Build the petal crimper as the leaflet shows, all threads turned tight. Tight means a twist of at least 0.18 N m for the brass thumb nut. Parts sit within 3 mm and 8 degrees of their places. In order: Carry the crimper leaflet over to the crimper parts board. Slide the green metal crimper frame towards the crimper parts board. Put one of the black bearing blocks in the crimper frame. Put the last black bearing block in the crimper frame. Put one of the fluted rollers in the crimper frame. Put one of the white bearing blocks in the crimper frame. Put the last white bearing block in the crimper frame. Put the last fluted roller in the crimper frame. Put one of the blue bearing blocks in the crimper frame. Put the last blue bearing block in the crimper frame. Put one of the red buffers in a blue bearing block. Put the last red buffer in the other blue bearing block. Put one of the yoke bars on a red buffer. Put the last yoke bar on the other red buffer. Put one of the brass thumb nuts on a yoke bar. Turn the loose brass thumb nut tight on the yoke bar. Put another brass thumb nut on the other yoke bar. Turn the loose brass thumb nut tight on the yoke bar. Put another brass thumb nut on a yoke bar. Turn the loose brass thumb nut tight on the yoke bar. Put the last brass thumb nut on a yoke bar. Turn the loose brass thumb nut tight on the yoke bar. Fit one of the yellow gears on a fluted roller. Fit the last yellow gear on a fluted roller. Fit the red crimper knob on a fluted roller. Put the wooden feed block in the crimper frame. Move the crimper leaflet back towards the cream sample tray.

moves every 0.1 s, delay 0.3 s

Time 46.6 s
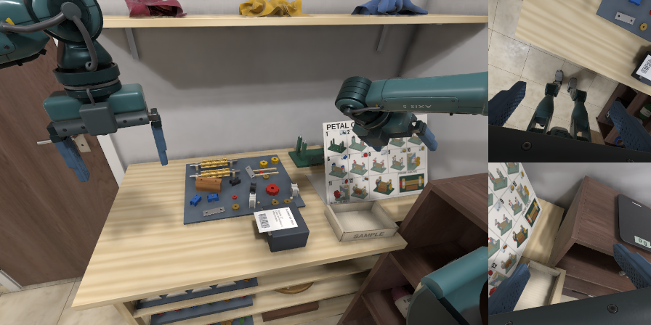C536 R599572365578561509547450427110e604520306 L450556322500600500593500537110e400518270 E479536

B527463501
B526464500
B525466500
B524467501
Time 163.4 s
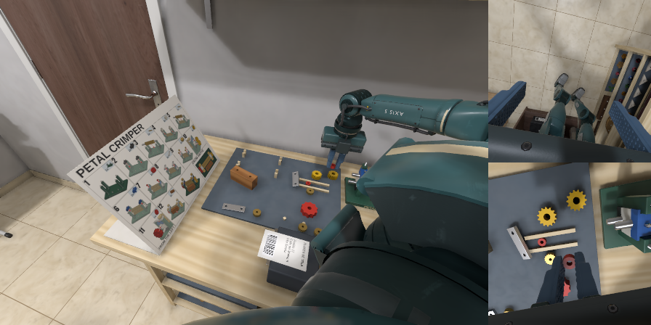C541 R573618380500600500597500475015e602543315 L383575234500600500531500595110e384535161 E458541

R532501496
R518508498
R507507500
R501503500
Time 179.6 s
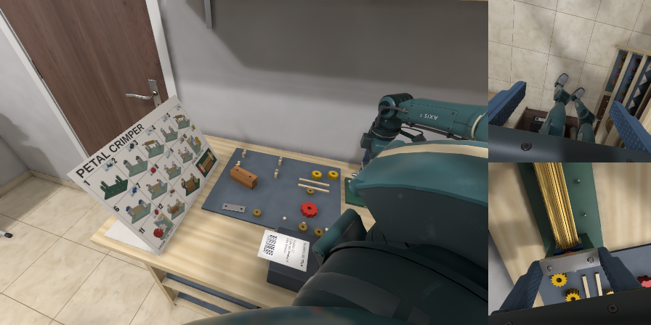C541 R597620378503600498470499404072e607543308 L383575234500600500531500595110e384534161 E458541

hold
hold
hold
R500499499
hold
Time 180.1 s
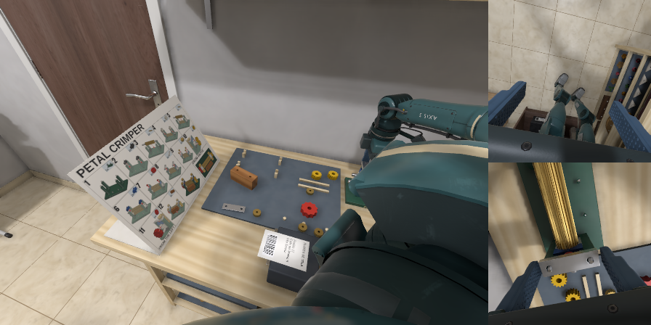C541 R597621378503600498470499405082e607543308 L383575234500600500531500595110e384534161 E458541

hold
hold
R499487500e502503496
R496477499500498500460
R486481497500491500460
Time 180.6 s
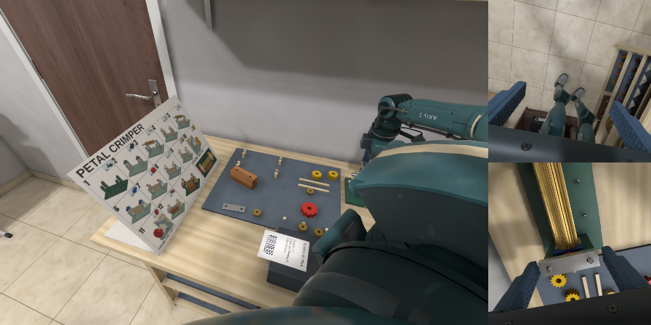C541 R597621378503600498470499405082e607543308 L383575234500600500531500595110e384534161 E458541

R475492495500482500463
R471500495500476500500
R472504495501472500500
R471506495501470500500
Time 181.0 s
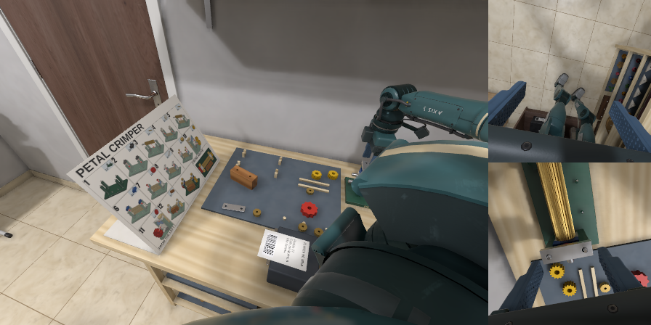C541 R596614377503600498473499404073e608543306 L383575234500600500531500595110e384534161 E458541

R468507494500469500500e497503504
R465508494500468500500
R464508494500468501500
R465509493500469500500
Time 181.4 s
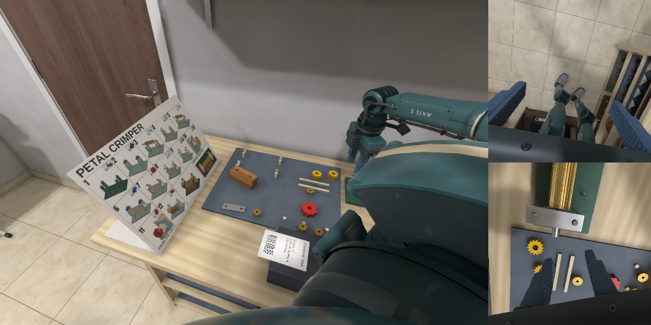C541 R582615375503600500516499401040e607542307 L383575234500600500531500595110e384534161 E458541

R464509493500469500500
R464508493500468501500
R464508493499468501500
R464508493499469500500
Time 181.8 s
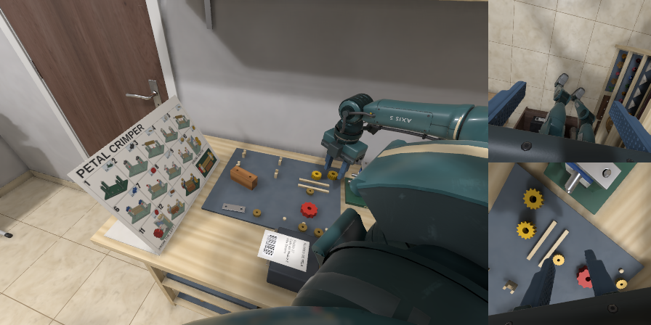C541 R567619372503600501559499420040e605543311 L383575234500600500531500595110e384534161 E458541

R464509493500469500500
R463508493500468501500
R464508493500469501500
R464508493500469501500
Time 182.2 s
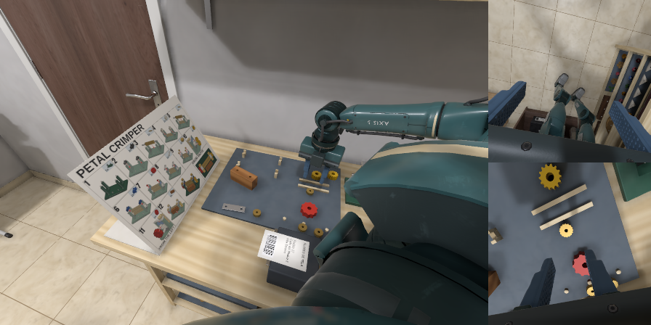C541 R551622369502600501590499456040e600542318 L383575234500600500531500595110e384534161 E458541

R465508493500469500500
R464508493500468500500
R463508493499468500500
R464508493499469500500e473500521
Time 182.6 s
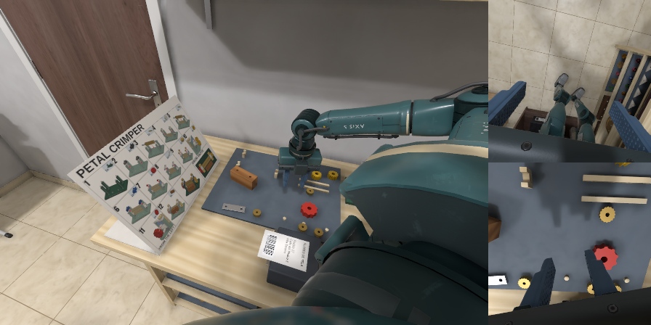C541 R536626365500600501600500502040e593542326 L383575234500600500531500595110e384534161 E458541

R464508493500469500500e472500519
R464508494500469500500e471500518
R465509493499468500500
R464508493499468500500
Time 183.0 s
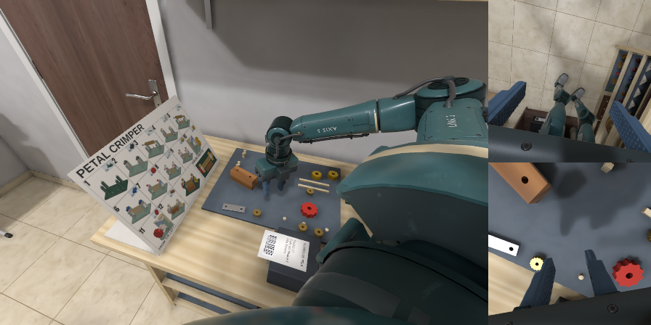C541 R522629363500600500590500543040e583543335 L383575234500600500531500595110e384534161 E458541

R465508492500469500500
R468508493500469500500
R472509494499471500500
R480512495499481500500
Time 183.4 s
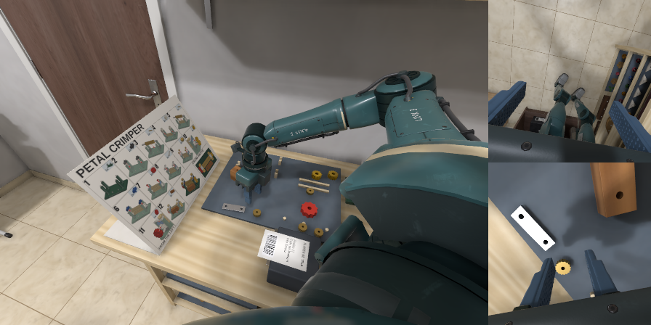C541 R507633360500600499561501579040e569543342 L383575234500600500531500595110e384534161 E458541

R488514498
R495510499501499501500
R498503500
R500500500500500500500
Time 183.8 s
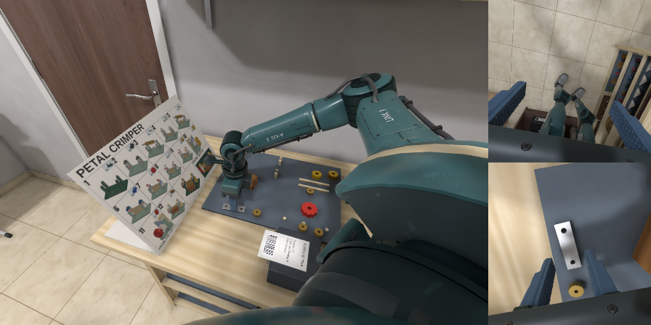C541 R493637356501600498520502598040e558546346 L383575234500600500531500595110e384534161 E458541

hold
hold
R500504502
R500508503499501501500e496499501
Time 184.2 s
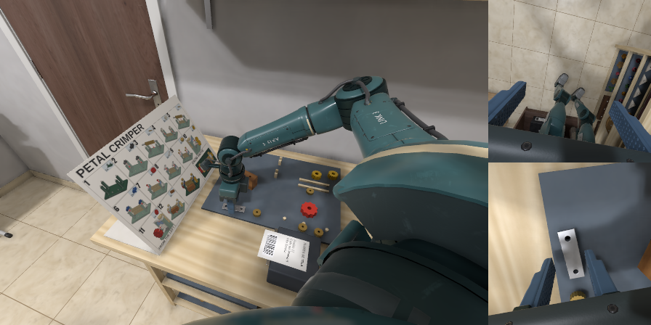C541 R492640356500600499518501598040e556547346 L383575234500600500531500595110e384534161 E458541

R500510502e496500501
R500508501e498503500
R500505500
R500502500
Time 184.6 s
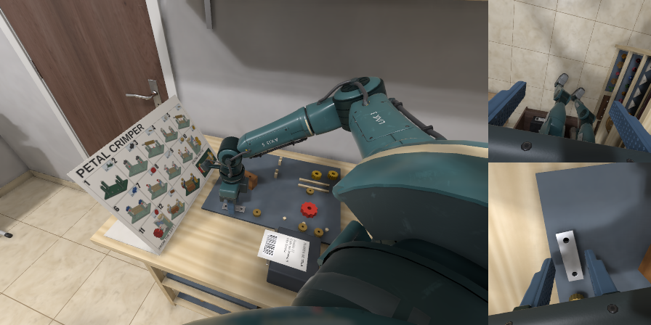C541 R492642357500600498519502598040e555547346 L383575234500600500531500595110e384534161 E458541

hold
R500500500500500500460
hold
hold
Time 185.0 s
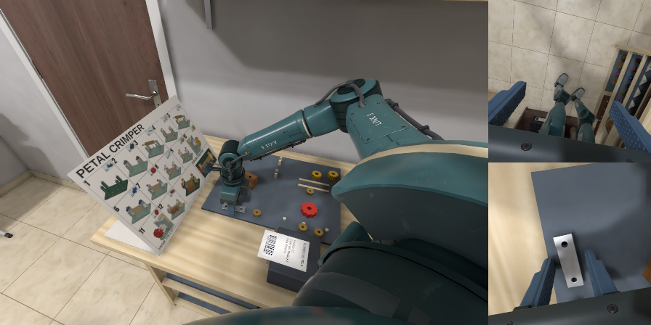C541 R492644357500600498519502598040e554548346 L383575234500600500531500595110e384534161 E458541

hold
hold
hold
hold
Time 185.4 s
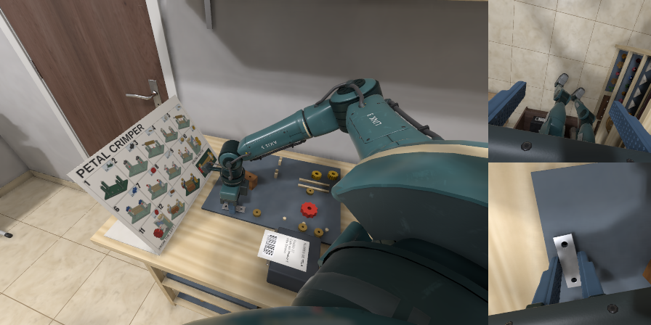C541 R492644357500600498519502598022e554548346 L383575234500600500531500595110e384534161 E458541

hold
R500489500
R500479500
R500476500
R500481499
R500489500500500500500
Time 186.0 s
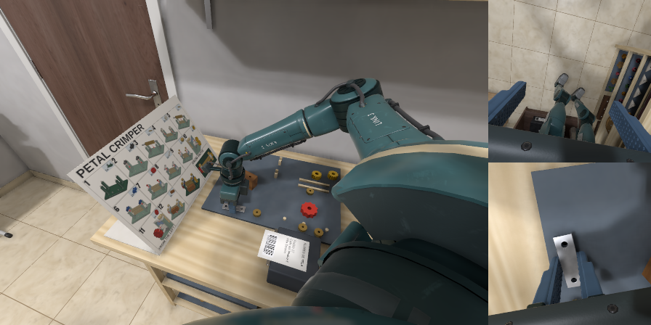C541 R492644357500600498519502598021e555548346 L383575234500600500531500595110e384534161 E458541

R500496500
hold
hold
hold
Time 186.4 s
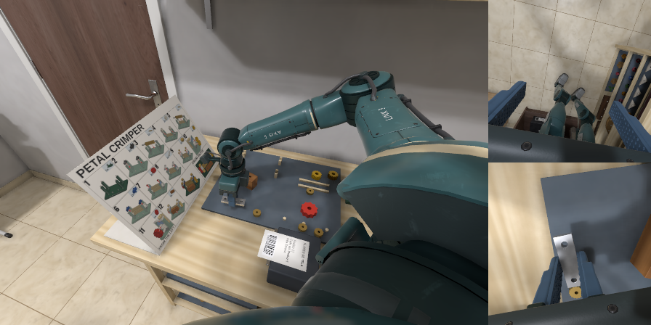C541 R492635357499600498519502598021e558545346 L383575234500600500531500595110e384534161 E458541

hold
R500501500
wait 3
B499500495
B496498482
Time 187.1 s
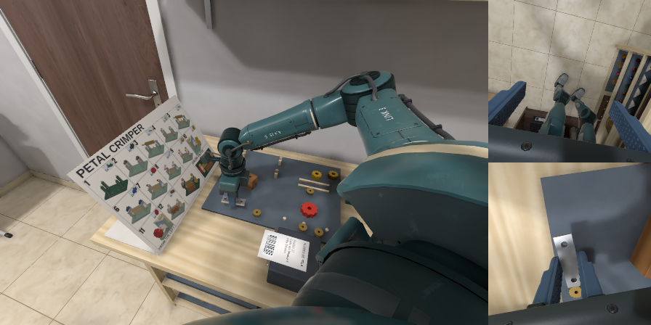C541 R492635357499600498519502598021e558545346 L383575234500600500531500595110e384534161 E458541

R500500500 B491495464
B487493449
B485492441
B485493442
B487494451
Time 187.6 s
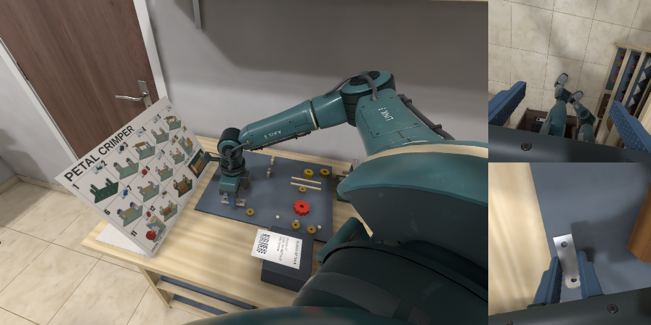C541 R492635357500600498519502598021e558545346 L384575234500600500531500595110e385534161 E458541

B491496466
B496498484
hold
hold
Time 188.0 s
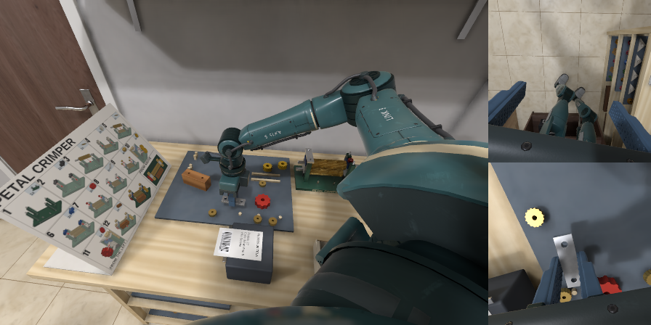C541 R492635357499600498519502598021e557545346 L383575234500600500531500595110e384534161 E458541

hold
hold
hold
hold
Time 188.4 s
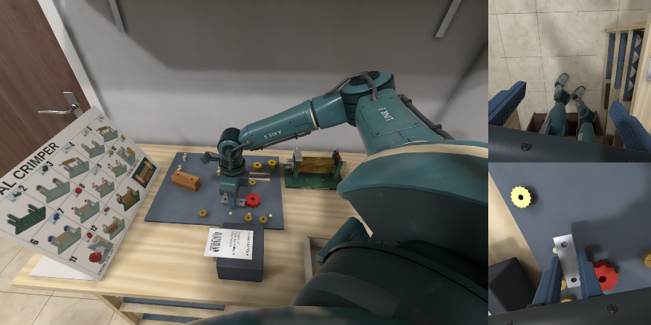C541 R492635357499600498519502598021e557545346 L383575234500600500531500595110e384534161 E458541

R503487501500498500500
R510475504500495500500
R528474512500485500500
R546480519500475500500
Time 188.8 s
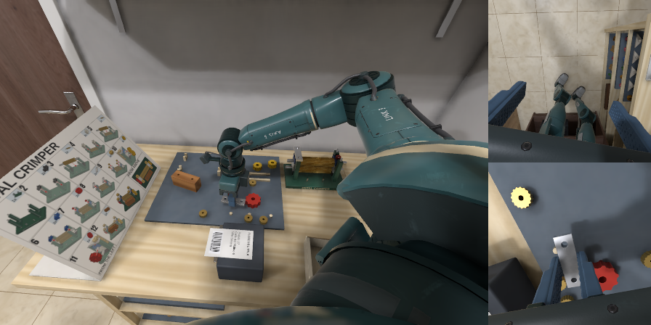C541 R492635357499600498519502598021e557545346 L383575234500600500531500595110e384534161 E458541

R555482523500470500500
R557482524500469500500
R557482524501468500500
R558483524501468499500
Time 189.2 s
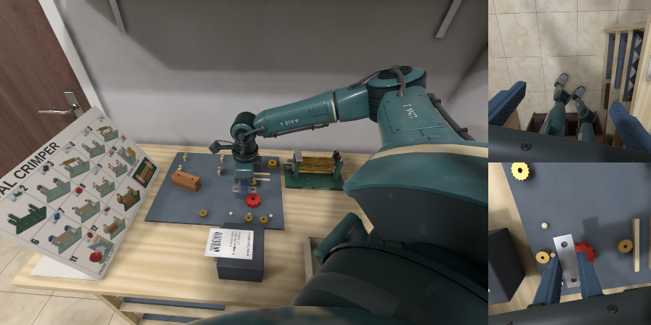C541 R503625362499600498498502600021e570541342 L383575234500600500531500595110e384534161 E458541

R557483524501468499500
R557483524500468499500
R557484524500467500500
R557486524500467500500
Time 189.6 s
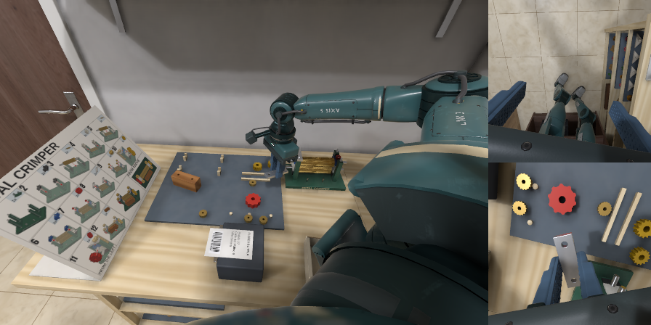C541 R527617372500600499453501588021e587541332 L383575234500600500531500595110e384534161 E458541

R558487524501467500500
R557488524501467500500
R554489523501469500500
R548491521501471500500
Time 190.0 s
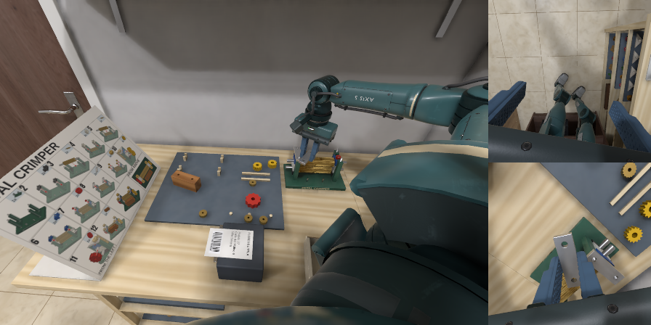C541 R549611382500600499421501562021e595541324 L383575234500600500531500595110e384534161 E458541

R535498515501479499500
R521506509500488499500
R508506504500495499500
hold
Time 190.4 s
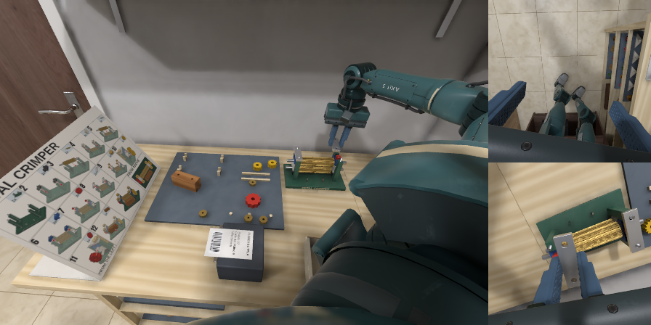C541 R575606393499600500401499515021e597541322 L383575234500600500531500595110e384534161 E458541

R499500500
R500500500
R500502501
R501508502501500501500
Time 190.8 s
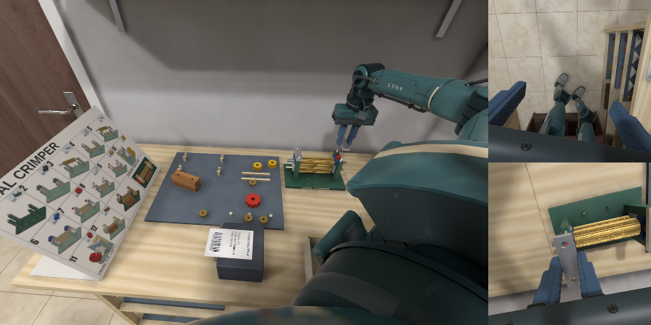C541 R581607395500600499400501504021e596541323 L383575234500600500531500595110e384534161 E458541

R501515502
R502519501501500500500
R500518501501500500500
R500514500
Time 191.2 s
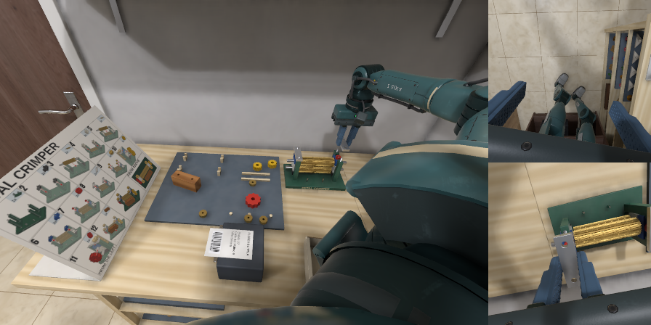C541 R581608396500600500400500504021e596541323 L383575234500600500531500595110e384534161 E458541

R500510500
R500509500
R500510500
R500509501
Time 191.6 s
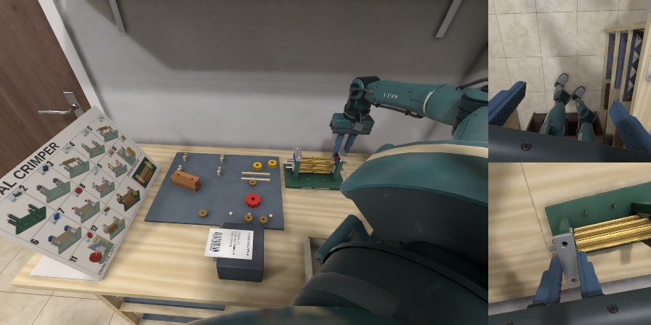C541 R581616396500600501400500504021e595541324 L383575234500600500531500595110e384534161 E458541

R500507500
R500504500
hold
hold
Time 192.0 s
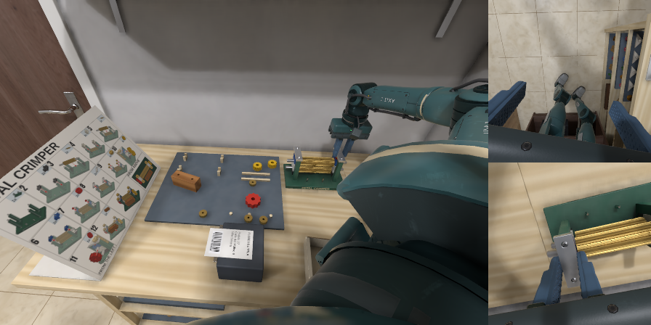C541 R581620396499600501400499504021e594542325 L383575234500600500531500595110e384534161 E458541

R500503501500500500510
hold
hold
hold
